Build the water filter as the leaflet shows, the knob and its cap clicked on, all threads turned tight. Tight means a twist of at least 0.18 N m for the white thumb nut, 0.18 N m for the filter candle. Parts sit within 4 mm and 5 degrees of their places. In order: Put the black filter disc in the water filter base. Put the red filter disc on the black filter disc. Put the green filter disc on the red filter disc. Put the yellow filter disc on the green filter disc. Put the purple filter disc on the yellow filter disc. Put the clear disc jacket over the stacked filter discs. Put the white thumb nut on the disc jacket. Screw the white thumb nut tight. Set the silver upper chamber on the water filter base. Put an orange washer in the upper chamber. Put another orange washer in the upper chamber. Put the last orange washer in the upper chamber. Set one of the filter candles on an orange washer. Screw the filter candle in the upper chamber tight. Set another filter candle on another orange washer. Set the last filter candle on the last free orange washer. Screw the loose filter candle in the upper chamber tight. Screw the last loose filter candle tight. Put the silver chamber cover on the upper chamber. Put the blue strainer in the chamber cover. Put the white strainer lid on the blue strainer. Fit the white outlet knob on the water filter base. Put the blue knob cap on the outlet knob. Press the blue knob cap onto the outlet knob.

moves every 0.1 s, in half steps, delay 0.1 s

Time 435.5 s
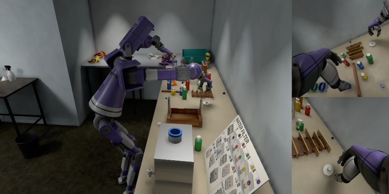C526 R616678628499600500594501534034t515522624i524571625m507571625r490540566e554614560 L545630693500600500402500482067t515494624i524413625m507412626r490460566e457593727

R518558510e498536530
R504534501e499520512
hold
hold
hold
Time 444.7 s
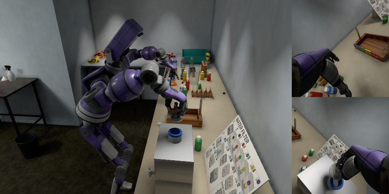C526 R525613431500600501600500509008t514534624i525556625m506557625r490543556e442599452 L548649643500600500409500542071t515512623i516396624m506456575r490460566e468611699

R494538477
R499530494
Rt505520493i496485493m500494497
hold
hold
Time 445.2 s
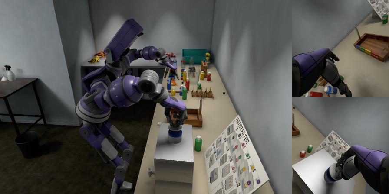C526 R525618427500600500600500509008t515533624i525556625m506557625r490543556e441601451 L548649643500600500409500542071t515512623i516396624m506456575r490460566e468611699

R500502500
R503506500
R503510500
R503510500
R503510500
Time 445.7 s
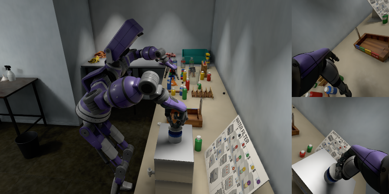C526 R525620427500600500600500509008t515533624i525556625m506557625r490543556e441602451 L548649643500600500409500542071t515512623i516396624m506456575r490460566e468611699

R502508501
R500508500
R500506500
R500506500
R500508500
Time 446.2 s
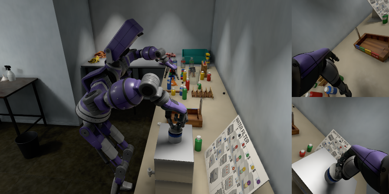C526 R525622427500600500600500509008t515533624i525556625m506557625r490543556e440602451 L548649643500600500409500542071t515512623i516396624m506456575r490460566e468611699

R500508500
R500508500
R500506500
hold
hold
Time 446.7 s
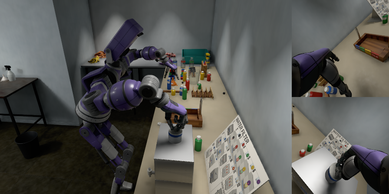C526 R525623427500600500600500509008t515533624i525556625m506557624r490543556e440603451 L548649643500600500409500542071t515512623i516396624m506456575r490460566e468611699

Rt502510497i498492497m500498499
Rt500501500i500500501m500500501
Rt500499500i500501500m500501500
Rt500499500i500502500m500502500
Rt500499499i500502499m500503499
R500502500t500498500i500503500m500503500
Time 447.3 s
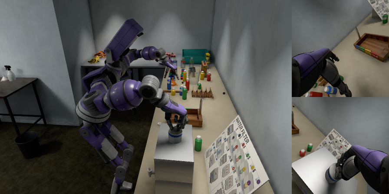C526 R525623427500600500600500509013t515530625i525558625m506559625r490543556e440603451 L548649643500600500409500542071t515512623i516396624m506456575r490460566e468611699

Rt500492499i500510500m500509500r500499504
Rt500487500i499515501m500514501r500497506
Ri499515500m500514501r500497507
Rr500499506
Rt500498500r500500504
